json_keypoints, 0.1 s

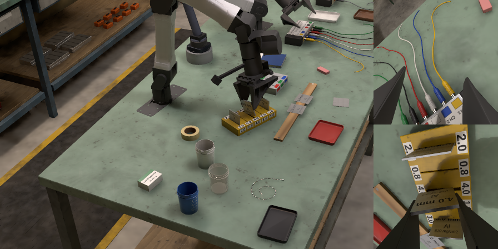R 376 -256 64, 23 -4 -97, -93 28 -23, 49. L 285 299 106, 84 -9 -54, -44 -69 -57, 75. Camera 1141 -1483 1016, -52 63 -58, 80 60 -7
{"right": {"points": [348.6, -250.9, 180.3, 408.3, -265.7, 71.6, 344.2, -246.4, 55.6]}, "left": {"points": [184.7, 309.3, 170.4, 264.2, 265.9, 78.4, 306.1, 331.7, 132.6]}}

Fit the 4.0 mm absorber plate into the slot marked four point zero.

{"right": {"points": [345.3, -248.8, 180.3, 400.2, -263.7, 70.7, 345.6, -247.2, 56.8]}, "left": {"points": [184.8, 309.4, 170.4, 264.2, 266.0, 78.4, 306.1, 331.8, 132.6]}}
